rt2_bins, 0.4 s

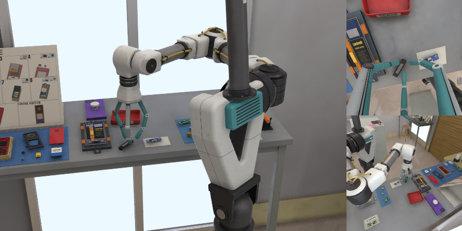R 468 -12 28, 0 0 -100, -98 -18 0, 32, tips 0 -23 200, 19 11 200, -19 11 199. Base. Camera -672 978 901, 61 -64 -46, -72 -69 0

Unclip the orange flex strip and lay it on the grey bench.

0 153 142 147 129 128 175 208 128 128 128 128 128 128 128 128 128 128 128 128
